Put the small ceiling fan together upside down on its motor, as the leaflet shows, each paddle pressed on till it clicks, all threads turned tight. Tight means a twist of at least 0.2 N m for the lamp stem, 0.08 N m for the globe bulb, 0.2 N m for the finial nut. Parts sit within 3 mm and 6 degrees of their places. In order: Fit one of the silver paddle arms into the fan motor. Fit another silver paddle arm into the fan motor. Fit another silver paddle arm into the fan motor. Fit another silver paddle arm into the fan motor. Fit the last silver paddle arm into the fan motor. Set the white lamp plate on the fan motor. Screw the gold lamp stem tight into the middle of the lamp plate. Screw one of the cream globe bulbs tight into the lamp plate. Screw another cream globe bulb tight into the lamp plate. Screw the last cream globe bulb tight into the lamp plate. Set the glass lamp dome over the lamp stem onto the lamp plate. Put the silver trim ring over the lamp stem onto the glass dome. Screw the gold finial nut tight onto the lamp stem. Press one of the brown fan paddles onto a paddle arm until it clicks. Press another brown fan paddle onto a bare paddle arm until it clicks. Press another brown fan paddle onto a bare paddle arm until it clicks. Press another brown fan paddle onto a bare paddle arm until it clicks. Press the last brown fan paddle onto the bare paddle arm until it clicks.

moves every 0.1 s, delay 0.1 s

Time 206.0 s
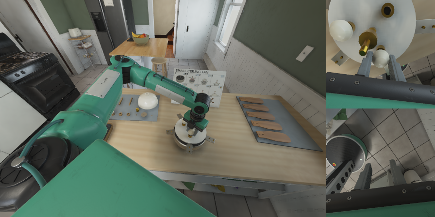C545 R641595193500600500585500447038e602557110 L537631330499600501563501422033e453553360 E530545

L499500500500559499500
L499500500501555499500
L499500500500534500500
L499500500500511500500
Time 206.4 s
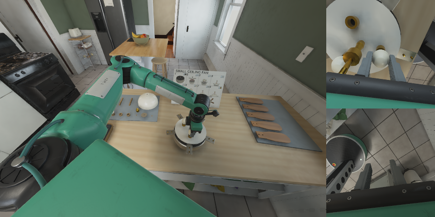C545 R641596193500600500585500447038e602557110 L537632330499600501483501401033e453553360 E530545

hold
hold
L499500500500500500510
L499500500500500499507
hold
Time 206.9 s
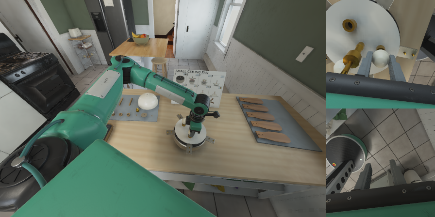C545 R641596193500600500585500447038e602557110 L537632330499600501482501402037e454553360 E530545

L499500500500500500500
L498499499500487500500e504497499
L498499499500463500500
L499499500500447500500
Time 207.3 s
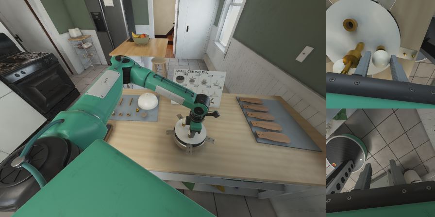C545 R641596193500600500585500447038e602557109 L537632330499600501490501401040e453552360 E530545

L498499501500441500500e500502500
L498499500500441500500
L499499499500442500500
L499500499500441500500e501502500
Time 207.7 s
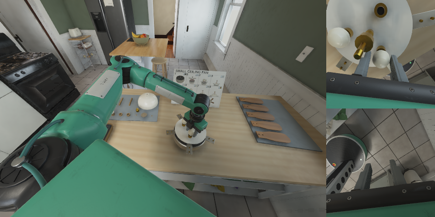C545 R641596193500600500585500447038e602557109 L537632330499600501567501426040e453553360 E530545

L499500500500442500500
L499499499500441500500
L498499499500441500500e500504500
L498499500500442500500
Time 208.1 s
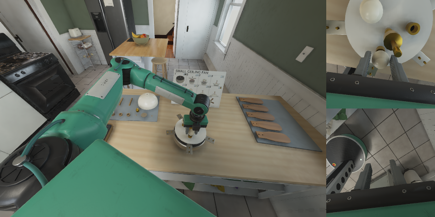C545 R641596193500600500585500447038e602557110 L538632330500600501600500507040e453555360 E530545

L499499500500442500500e501501500
L499500500500441500500
L499499500500441500500
L497500501500441501500e501503500
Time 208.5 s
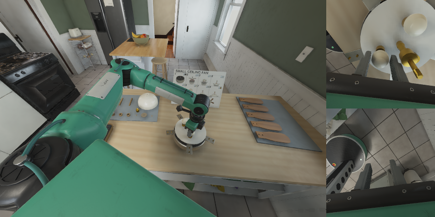C545 R641596193500600500585500447038e601557110 L538632329500600501548499588040e452557360 E530545

L497500501500442500500
L498499500500442500500
L498499501500441500500e500502500
L498500500500441500500
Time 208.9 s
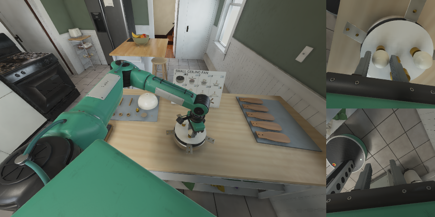C545 R641596193500600500585500447038e602557110 L537632330499600501462499593040e452558360 E530545

L499499499500441500500
L499499499500441499500e498506500
L499499499500442499500
L498500499500441500500e500503500
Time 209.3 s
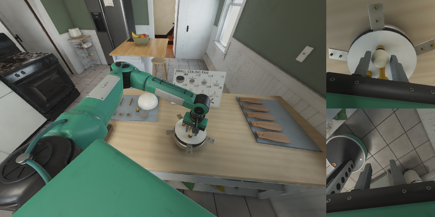C545 R641596193500600500585500447038e602557109 L537632330499600501408499539040e452560360 E530545

L498500500500442500500
L499499500500442500500
L499499500500442500500e500503500
L499499500500455500500
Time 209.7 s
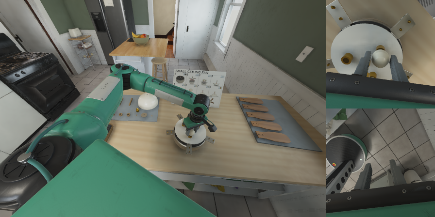C545 R641596193500600500585500447038e602557109 L537632330499600501418500443040e451562360 E530545

L499499499500478499500
L499499499501494499489
hold
L498500500500501500500
